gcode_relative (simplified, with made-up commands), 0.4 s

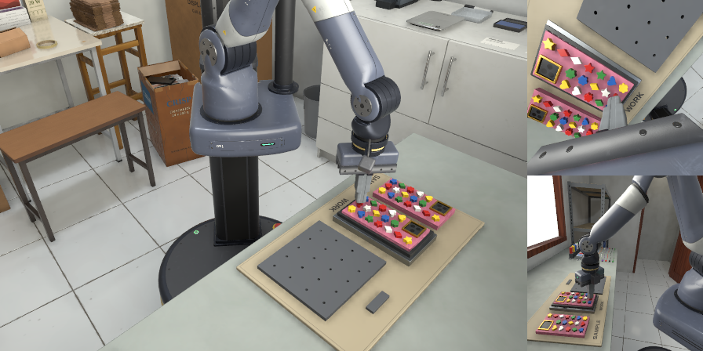R 405 264 882, 0 1 -100, -2 -100 -1, 0. Base. Camera 1116 5 1470, -80 6 -59, 8 100 -1

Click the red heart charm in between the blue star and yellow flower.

G91 G1 X-0.6 Y-1.5 Z-12.3
